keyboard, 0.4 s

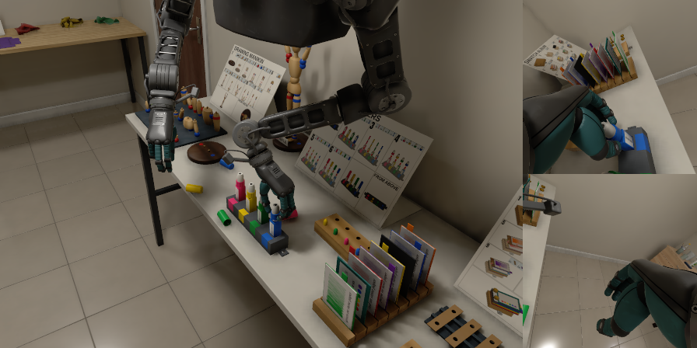R -243 563 923, 0 100 0, -5 0 -100, 40, tips 15 19 125, 23 74 125, 6 75 125, -10 40 66. L 43 669 845, 0 100 0, -80 0 60, 26, tips 15 -26 124, 24 -67 125, 7 -67 125, -10 -40 66. Base. Camera 1585, 1 54 84, 100 -1 0

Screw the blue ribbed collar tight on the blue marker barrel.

L> d1 f1 e3 x9 thumb 0 -2 0 index 0 6 0 middle 0 4 0
